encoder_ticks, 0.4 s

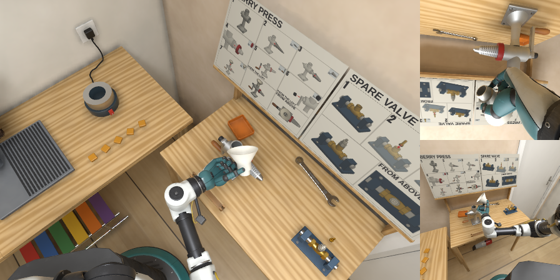R joints -19 33 110 -57 -79 -58, 301 -540 1105, 1 -88 47, 59 -38 -71, 23, tips 15 19 124, 15 71 125, 6 45 63, -10 43 56, -22 41 51. Torso joints 451. Base. Camera -18 -376 1968, 45 -9 -89, -19 -98 0
1834,2419,3300,1401,1145,1393,23,15,19,124,15,71,125,6,45,63,-10,43,56,-22,41,51,451,0,0,2048

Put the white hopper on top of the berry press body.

1951,2365,3135,1242,1261,1722,8,17,41,119,18,48,119,6,45,62,-10,43,56,-21,41,52,451,0,0,2048
